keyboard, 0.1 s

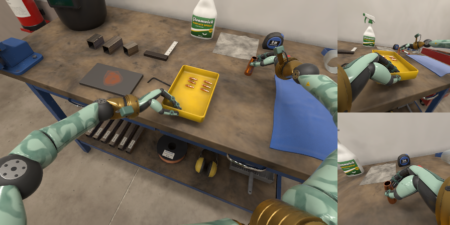R 310 403 538, -60 57 56, 68 0 73, 18, tips 13 22 105, 18 53 106, 4 52 105. L 22 407 322, 85 47 -24, -35 18 -92, 0, tips 13 -30 104, 17 -43 105, 3 -42 104. Camera 1361, 0 79 61, 100 0 0

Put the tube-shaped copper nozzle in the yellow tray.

R> x4 thumb 0 3 0 index 0 -2 0 middle 0 1 0 L> x1
